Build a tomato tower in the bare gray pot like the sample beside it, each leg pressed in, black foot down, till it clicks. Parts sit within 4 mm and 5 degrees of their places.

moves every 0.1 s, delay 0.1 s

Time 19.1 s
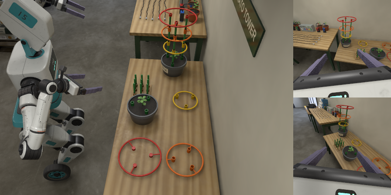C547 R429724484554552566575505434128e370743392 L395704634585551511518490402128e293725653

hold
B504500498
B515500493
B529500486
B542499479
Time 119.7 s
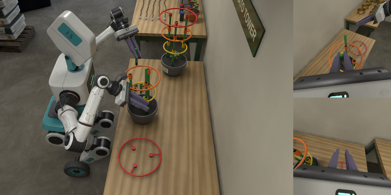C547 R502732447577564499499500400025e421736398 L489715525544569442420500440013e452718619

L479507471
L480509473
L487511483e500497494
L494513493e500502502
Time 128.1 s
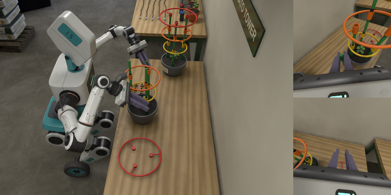C547 R502732447577564499499500400025e421737398 L505756553548569446425500434013e440749647

L513449491
L513450489500498500500
L513451486
L513453482500499499500
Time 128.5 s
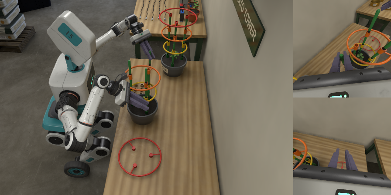C547 R502732447577564499499500400025e421736398 L510734548548570447426499433013e449737636

L512456480
L510465480500499499500
L507475482
L504487489499499499500
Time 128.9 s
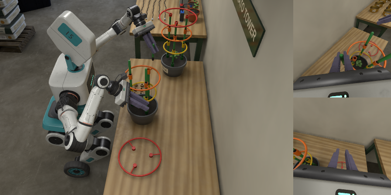C547 R502732447577564499499500400025e421736398 L515717540548570447426500432013e453724621

hold
L500501500
hold
L499500498
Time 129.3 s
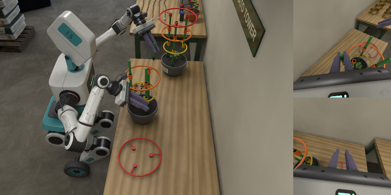C547 R502732447577564499499500400025e421736398 L516715538549569447427500432013e454722618

L493501488
L486504477
L482506471
L482508471
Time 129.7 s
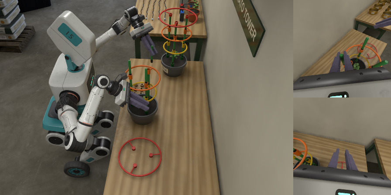C547 R502732447577564499499500400025e421736398 L512716531550569447427500432013e454721617

L488511481
L496513493
L500512500
L500511501
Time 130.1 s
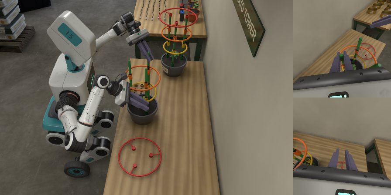C547 R502732447577564499499500400025e421736398 L508721525550569447427500432013e456722615

L500511500
L500513500
L500514500
L500513500
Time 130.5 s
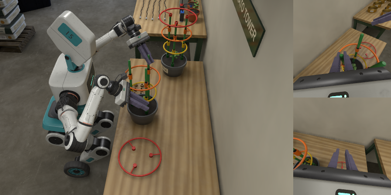C547 R502732447577564499499500400025e421736398 L508725525550569447427500432013e456725617

L501518500
L501522500
L502522499
L502521498503500503500
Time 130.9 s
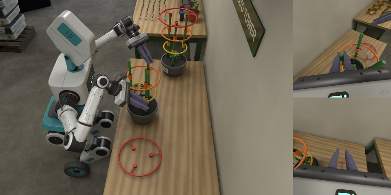C547 R502731447577564499499500400025e421736398 L507726525551566446427500432013e456727619

L502516498
L502509498
L502502499
L501496499
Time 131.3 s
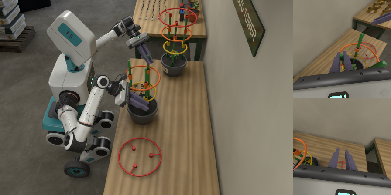C547 R502732447577564499499500400025e421737398 L507726525550568447427500431013e456726618

L501494500
hold
hold
hold
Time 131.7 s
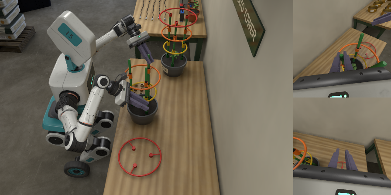C547 R502732447577564499499500400025e421737398 L508724525549569448427500432013e456725616

L499502500
L499505500500500500517
L500504500
hold
hold
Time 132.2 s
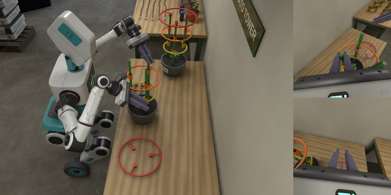C547 R502732447577564499499500400025e421736398 L508726525550569448427500432023e456725617

L500501500
hold
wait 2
R497514493 L494490507
R493529485500500501500 L488480514
